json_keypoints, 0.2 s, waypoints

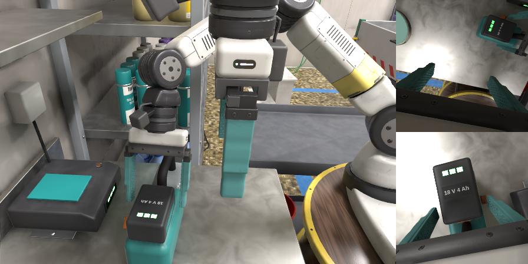R 634 28 118, 3 35 -94, 100 -8 0, 100. L 506 174 336, 0 0 -100, 0 -100 0, 110. Camera 536 468 537, 3 -86 -50, -100 -5 2
{"right": {"points": [631.3, -14.6, 230.8, 574.7, 32.2, 118.5, 694.2, 23.1, 118.5]}, "left": {"points": [506.7, 173.9, 456.5, 506.5, 109.0, 336.4, 506.4, 239.0, 336.5]}}

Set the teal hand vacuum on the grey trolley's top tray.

{"right": {"points": [631.3, -16.8, 234.4, 573.3, 12.0, 117.0, 692.8, 3.0, 116.9]}, "left": {"points": [506.6, 173.8, 456.4, 506.6, 108.9, 336.4, 506.5, 238.9, 336.4]}}
